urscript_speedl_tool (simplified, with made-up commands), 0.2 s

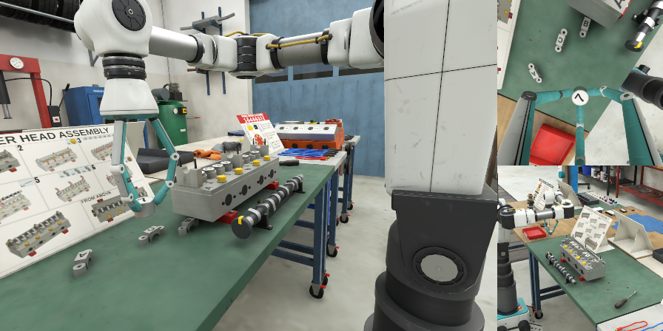R -192 152 400, -1 100 0, 85 0 -53, 29, tips 0 -21 198, 18 11 198, -18 10 199. Base. Camera 1083, -1 23 97, 100 4 0

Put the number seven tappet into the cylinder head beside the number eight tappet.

speedl(in_tool([0.235, -0.050, -0.145, 0.00, 0.02, -0.04]), a=5)
rq_move(233)
set_thumb([0.000, 0.000, 0.000])
set_index([0.000, 0.000, 0.000])
set_middle([0.000, 0.000, 0.000])
set_base([0.000, 0.000, 0.00])
